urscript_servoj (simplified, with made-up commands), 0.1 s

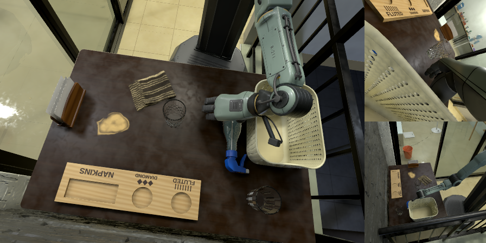R joints -24 38 47 -26 -105 90, 607 154 764, -35 7 -93, 24 -96 -16, 106, tips 20 -6 149, 28 118 150, 5 121 150, -16 120 145. Torso joints 657. Base. Camera 929 70 1401, -36 -7 -93, -35 93 6
servoj([-0.4210, 0.6551, 0.8248, -0.4532, -1.8317, 1.5669])
rq_move(20)
set_thumb([0.020, -0.006, 0.149])
set_index([0.028, 0.118, 0.150])
set_middle([0.005, 0.121, 0.150])
set_ring([-0.016, 0.120, 0.145])
set_torso([0.657])
set_base([0.000, 0.000, 0.0000])

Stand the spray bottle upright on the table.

servoj([-0.4221, 0.6553, 0.8069, -0.4506, -1.8146, 1.5774])
rq_move(32)
set_thumb([0.020, -0.004, 0.149])
set_index([0.028, 0.115, 0.150])
set_middle([0.005, 0.116, 0.150])
set_ring([-0.016, 0.115, 0.145])
set_base([0.000, 0.000, 0.0001])
